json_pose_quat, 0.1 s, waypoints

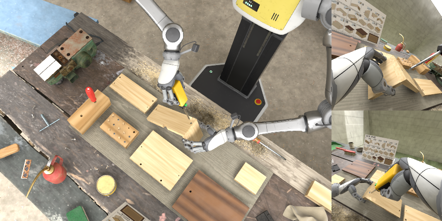R 571 -61 1065, 2 48 -88, 100 6 6, 35, tips 14 25 134, 26 76 135, 6 77 135, -11 46 60. L 597 41 885, 7 -90 -44, -100 -6 -3, 83, tips 10 1 134, 26 -99 136, 7 -100 135, -10 -100 131. Base. Camera 999 182 2055, -33 -23 -92, -61 79 2
{"right": {"position": [0.571, -0.061, 1.065], "rotation": [0.159, -0.658, -0.711, -0.190], "gripper": 0.035, "thumb": [0.014, 0.025, 0.134], "index": [0.026, 0.076, 0.135], "middle": [0.006, 0.077, 0.135], "ring": [-0.011, 0.046, 0.060]}, "left": {"position": [0.597, 0.041, 0.885], "rotation": [0.353, 0.612, -0.587, 0.395], "gripper": 0.083, "thumb": [0.010, 0.001, 0.134], "index": [0.026, -0.099, 0.136], "middle": [0.007, -0.100, 0.135], "ring": [-0.010, -0.100, 0.131]}, "base": [0.000, 0.000, 0.000]}

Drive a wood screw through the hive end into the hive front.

{"right": {"position": [0.572, -0.061, 1.065], "gripper": 0.020, "thumb": [0.019, 0.068, 0.116], "index": [0.023, 0.052, 0.127], "middle": [0.005, 0.055, 0.126], "ring": [-0.011, 0.046, 0.061]}, "left": {"position": [0.598, 0.041, 0.884], "rotation": [0.353, 0.611, -0.589, 0.394], "gripper": 0.069, "thumb": [0.006, -0.047, 0.128], "index": [0.025, -0.073, 0.135], "middle": [0.006, -0.086, 0.134], "ring": [-0.011, -0.092, 0.132]}, "base": [0.000, 0.001, 0.000]}
